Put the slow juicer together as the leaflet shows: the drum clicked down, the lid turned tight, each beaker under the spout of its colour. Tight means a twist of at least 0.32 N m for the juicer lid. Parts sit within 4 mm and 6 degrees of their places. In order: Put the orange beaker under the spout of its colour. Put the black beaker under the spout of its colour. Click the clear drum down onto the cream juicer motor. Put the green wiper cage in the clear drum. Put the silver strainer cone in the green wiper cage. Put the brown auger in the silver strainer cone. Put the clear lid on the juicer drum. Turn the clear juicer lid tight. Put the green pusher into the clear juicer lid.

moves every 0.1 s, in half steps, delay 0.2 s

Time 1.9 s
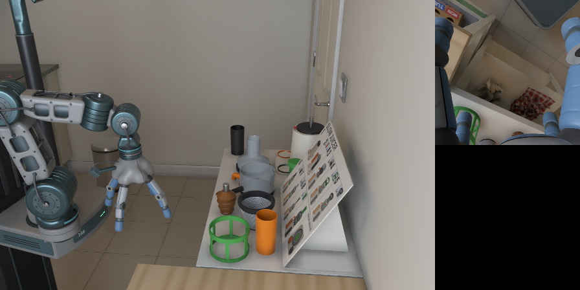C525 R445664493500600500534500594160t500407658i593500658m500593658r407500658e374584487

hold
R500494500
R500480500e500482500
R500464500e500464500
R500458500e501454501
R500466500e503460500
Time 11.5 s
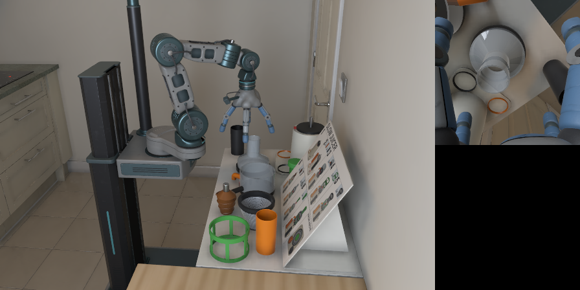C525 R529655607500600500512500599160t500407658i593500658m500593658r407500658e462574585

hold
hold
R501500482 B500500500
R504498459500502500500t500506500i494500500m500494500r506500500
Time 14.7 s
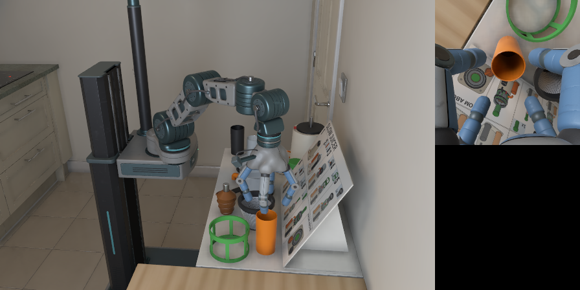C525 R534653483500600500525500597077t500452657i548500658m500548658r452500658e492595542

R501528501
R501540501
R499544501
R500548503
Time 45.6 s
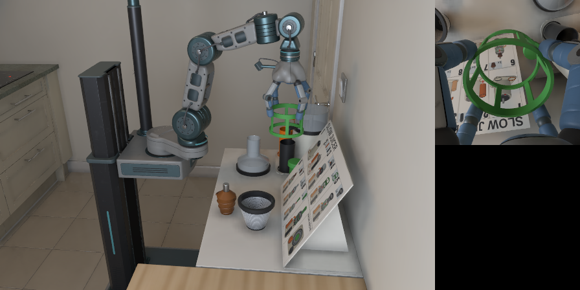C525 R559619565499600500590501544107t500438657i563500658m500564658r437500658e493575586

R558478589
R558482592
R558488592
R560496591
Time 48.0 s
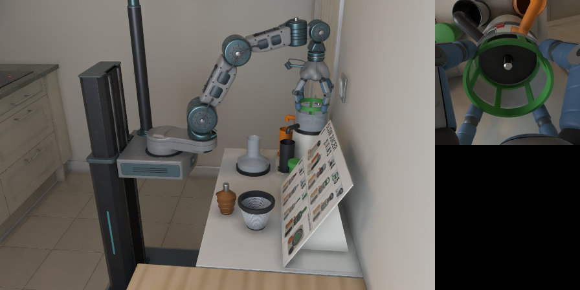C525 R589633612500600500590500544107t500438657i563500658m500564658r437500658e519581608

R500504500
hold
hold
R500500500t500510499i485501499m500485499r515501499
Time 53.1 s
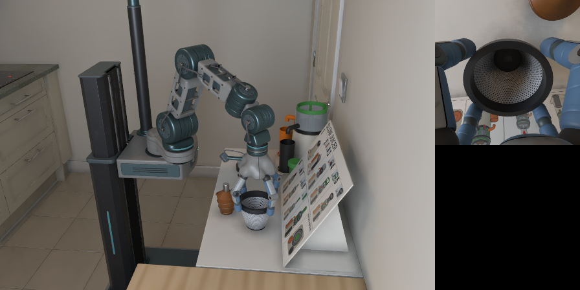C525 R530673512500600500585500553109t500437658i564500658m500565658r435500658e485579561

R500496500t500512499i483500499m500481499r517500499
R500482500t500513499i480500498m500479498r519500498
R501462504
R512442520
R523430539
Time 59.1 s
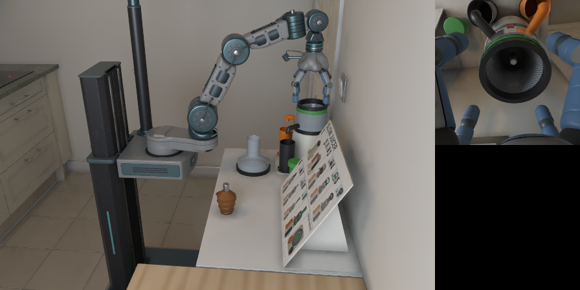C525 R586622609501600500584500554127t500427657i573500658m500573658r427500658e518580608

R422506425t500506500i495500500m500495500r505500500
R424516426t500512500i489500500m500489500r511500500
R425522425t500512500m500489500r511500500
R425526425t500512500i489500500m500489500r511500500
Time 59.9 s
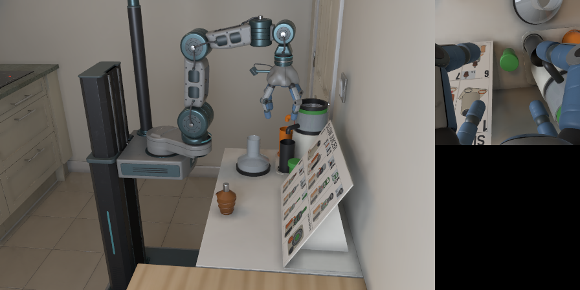C525 R554628578501600500584500554094t500445657i558500658m500558658r442500658e486573595

R428540431t500512500i488500500m500488500r512500500
R429542432t500511500i487500500m500487500r513500500
R429542432t500505500i488500499m500488499r511500499
R429542429t500504500i494500499m500494499r506500499
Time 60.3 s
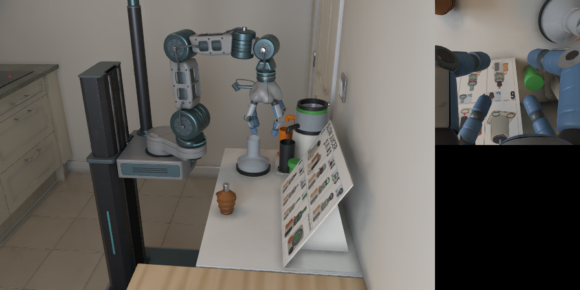C525 R539637563501600500584499553065t500460657i545500658m500544658r456500658e474573592

R429542429i497500499
R428542431t500505498i494500498m500494498r506500498
R429540432t500501500i497500500m500497500r502500500
R432538435t500504499i493500499m500493499r506500499
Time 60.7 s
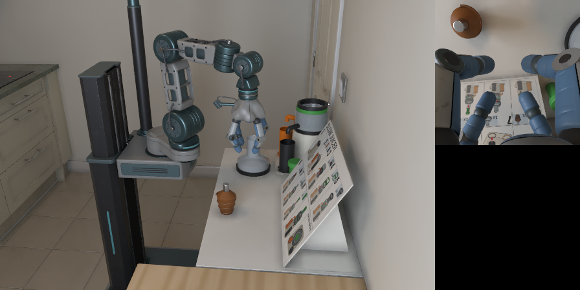C525 R524646548501600500584499554052t500465657i536500657m500536657r464500657e466573590

R438534440t500498501i502500501m500502501r498500501
R452526454i502500501m500502501r498500501
R468516469
R486508486
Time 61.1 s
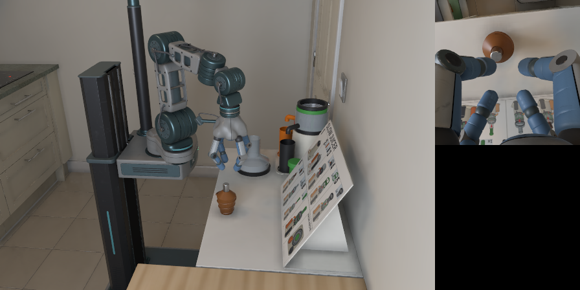C525 R510654535501600501584499554046t500467657i532500657m500532657r467500657e462573586

hold
hold
hold
hold
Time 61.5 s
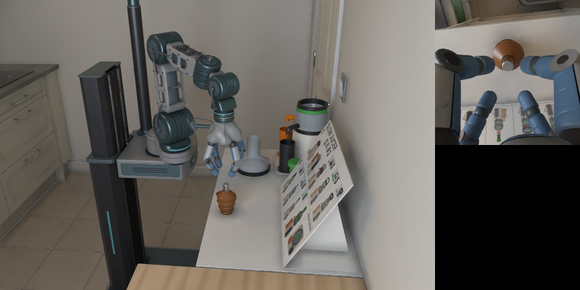C525 R507655532500600500585500553050t500465657i534500658m500534657r465500657e461573585

R500518500
R500538500
R500554500
R500560500
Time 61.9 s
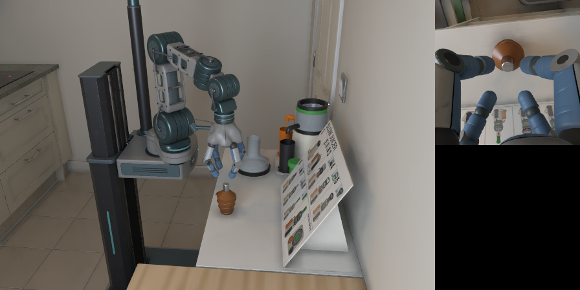C525 R507658532500600500584500553050t500465657i534500658m500534657r465500657e461573584

R500554500
R500542500t500506500i494500500m500494500r506500500
R500524500t500512500i488500500m500488500r512500500
R500510500t500512500i488500500m500488500r512500500
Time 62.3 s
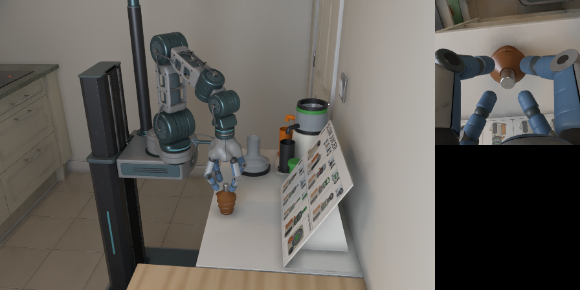C525 R507669532500600500585500553050t500465657i534500658m500534657r465500657e464573581

Rt500512500i488500500m500488500r512500500
Rt500506500i494500500m500494500r506500500
Rt500507497i489500495m500490495r510500495
Rt500504500i495500500m500495500r504500500
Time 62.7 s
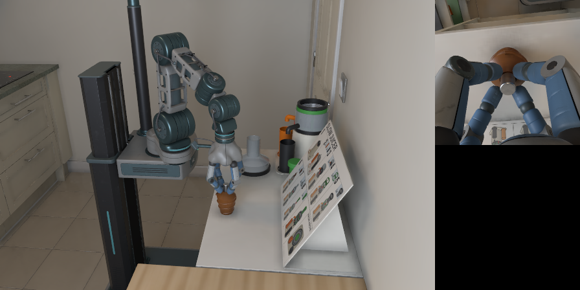C525 R507672532500600500585500553022t500480658i521500658m500521658r478500658e465573580

Rt500505498i492500497m500492497r507500497
Rt500513493i480500489m500480489r519500490
R500498500t500521487i468500478m500467478r531500479
R500482500t500522486i467500476m500466475r533500477
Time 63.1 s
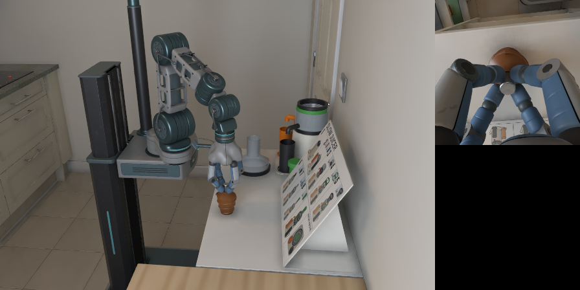C525 R507672532500600500585500553016t500483657i517500657m500518658r482500657e465573580

R501460501t500521487i468500477m500467476r532500478
R507434510
R519414518m500467477
R533410535
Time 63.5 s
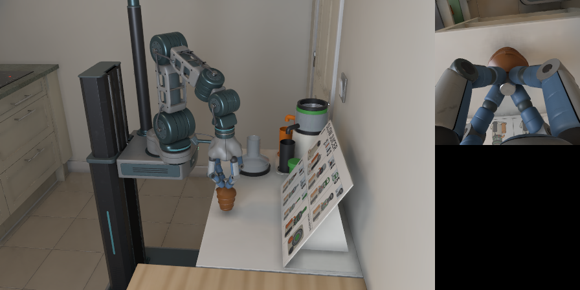C525 R507666532500600500585500553013t500485656i516500656m500517656r484500656e464573581

R548418549
R559430560501500501500
R565438565
R566444567
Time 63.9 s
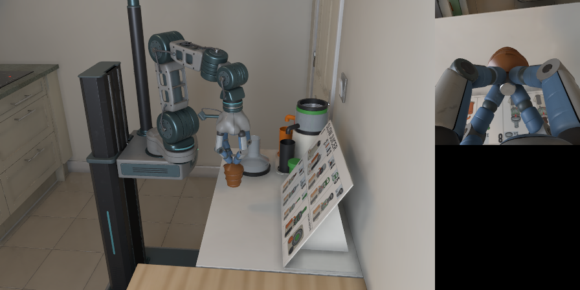C525 R515648540501600500585500553013t500485656i516500656m500517657r484500656e462573588

R568448568
R566448570
R565446568
R563444567
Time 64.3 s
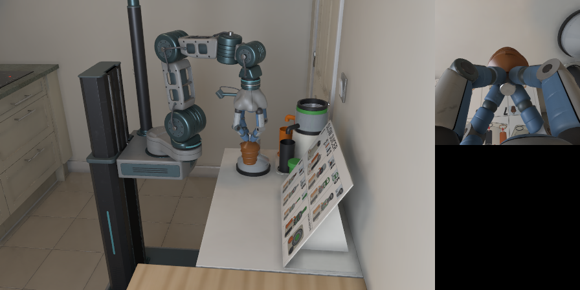C525 R529636554500600500585500553013t500485656i516500656m500517657r484500656e467573591

R563442567
R561442567
R562440568
R565442568
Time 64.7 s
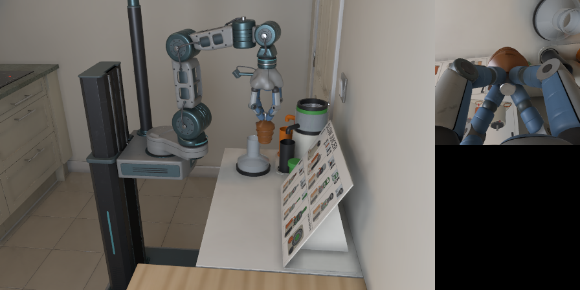C525 R543624569500600500585500553013t500485656i516500656m500517657r484500656e475573593

R565444568
R565446568
R566450567
R563458564500500497500
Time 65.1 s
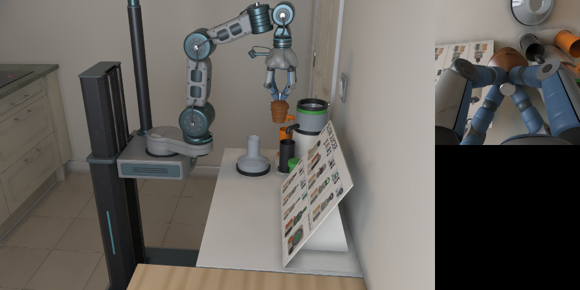C525 R556612583500600500585500553013t500485656i516500656m500517657r484500656e489573596

R561466561500500492500
R562472565498500487500
R568480571498500484500
R573496571500500486500
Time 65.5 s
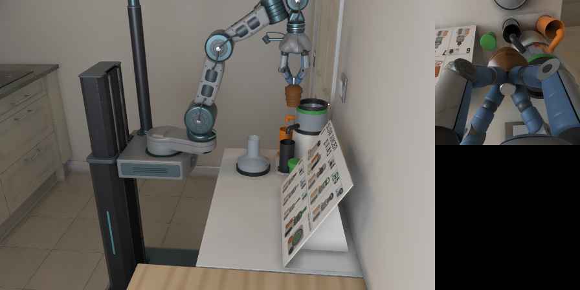C525 R570603597503600500585498553013t500485656i516500656m500517657r484500656e505575602

R568508562500500489500
R550516540
R530520521503500500500
R513514507t500520488m500466476
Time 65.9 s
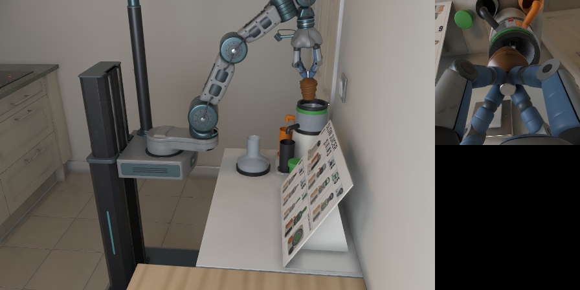C525 R584603611511599499584491553013t500485656i516500656m500517657r484500656e517579609

R504504501
hold
hold
R503510500500500503500
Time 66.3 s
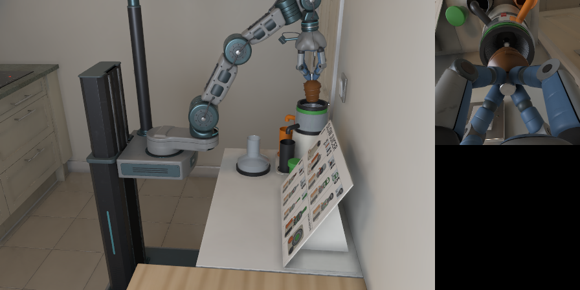C525 R587606612511599500584491553013t500485656i516500656m500517657r484500656e520581611

R507522501500500506500
R511532500500500508500
R511536500500500511500
R510540498500500511500
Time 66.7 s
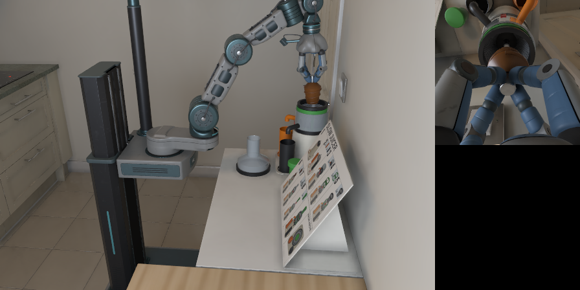C525 R588609613508600500584493553013t500484656i516500656m500517657r484500656e521581611

R508544500500500508500
R504550499500500506500
R501550499
R500544500
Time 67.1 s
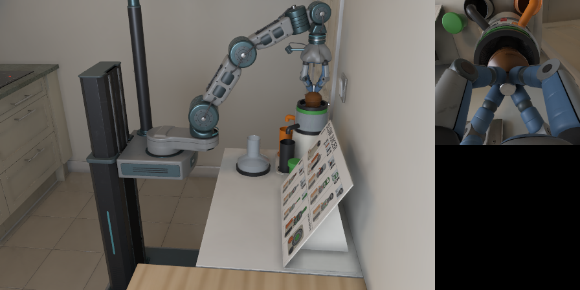C525 R590618612501600500585499553013t500484656i516500656m500517657r484500656e524583611

R499536501
R499528501
R500520500
R499510499
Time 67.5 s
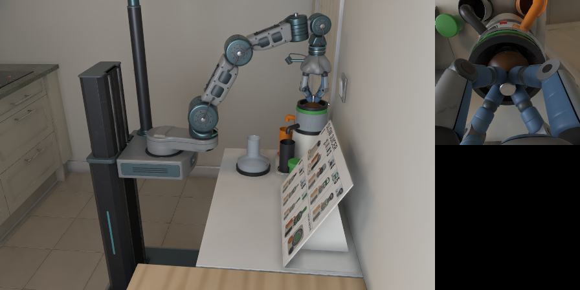C525 R590628612500600500585500553013t500484656i516500656m500517656r484500656e521581610

hold
R500498500
hold
hold
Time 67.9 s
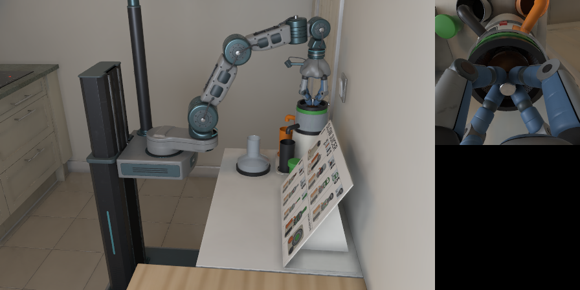C525 R590630612500600500585500553013t500484656i516500656m500517656r484500656e520581609

Rt500515492i475501485m500473483r525501485
Rt500505498i491500496m500490496r509500496
R500496500t500499500i501500500m500501500r499500500
R500492500t500497500i503500500m500503500r497500500
R500484500t500495499i505500499m500505499r495500499
